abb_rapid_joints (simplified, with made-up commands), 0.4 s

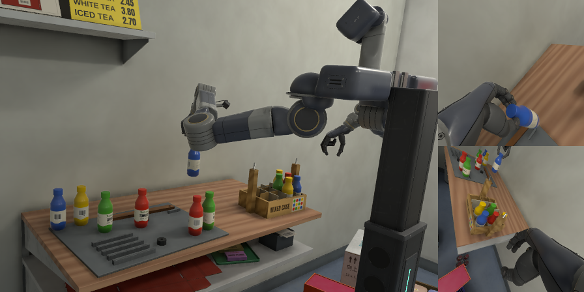R joints 92 63 -59 84 89 -93 -54, 390 -481 249, 0 0 -100, 78 63 0, 38, tips 15 21 124, 24 73 125, 7 73 125, -9 40 66, -21 39 60. L joints 34 78 -68 76 61 -72 18, 634 153 289, 0 0 -100, -95 32 0, 23, tips 15 -27 124, 24 -66 125, 7 -64 125, -10 -43 56, -22 -42 51. Torso joints 700. Base. Camera -504 1070 564, 72 -67 -19, -67 -74 8
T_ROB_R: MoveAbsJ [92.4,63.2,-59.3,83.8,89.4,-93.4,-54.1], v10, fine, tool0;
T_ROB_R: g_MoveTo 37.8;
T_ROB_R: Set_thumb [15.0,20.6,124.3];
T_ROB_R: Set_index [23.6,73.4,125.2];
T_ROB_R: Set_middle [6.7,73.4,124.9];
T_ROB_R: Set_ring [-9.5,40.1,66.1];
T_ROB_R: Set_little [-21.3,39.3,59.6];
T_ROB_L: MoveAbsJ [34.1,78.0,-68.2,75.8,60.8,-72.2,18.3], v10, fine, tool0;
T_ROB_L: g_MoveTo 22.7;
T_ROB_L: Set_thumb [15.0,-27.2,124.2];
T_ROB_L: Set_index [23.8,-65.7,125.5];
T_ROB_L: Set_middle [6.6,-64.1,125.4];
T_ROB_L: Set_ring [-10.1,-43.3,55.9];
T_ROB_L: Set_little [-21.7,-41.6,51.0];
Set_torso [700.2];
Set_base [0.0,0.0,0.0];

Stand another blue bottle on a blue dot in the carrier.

T_ROB_R: MoveAbsJ [92.4,63.1,-59.4,83.8,89.3,-93.4,-54.2], v10, fine, tool0;
T_ROB_R: g_MoveTo 37.9;
T_ROB_R: Set_thumb [15.2,20.4,124.4];
T_ROB_R: Set_index [23.7,72.8,125.3];
T_ROB_R: Set_middle [6.7,72.6,125.1];
T_ROB_R: Set_ring [-9.5,40.1,65.4];
T_ROB_R: Set_little [-20.9,39.3,58.9];
T_ROB_L: MoveAbsJ [22.6,78.2,-70.3,74.5,59.5,-70.5,21.8], v300, fine, tool0;
T_ROB_L: g_MoveTo 7.7;
T_ROB_L: Set_thumb [15.0,-41.2,120.2];
T_ROB_L: Set_index [22.6,-57.8,123.7];
T_ROB_L: Set_middle [6.3,-57.4,123.0];
T_ROB_L: Set_ring [-10.2,-43.6,55.6];
T_ROB_L: Set_little [-21.3,-41.6,51.0];
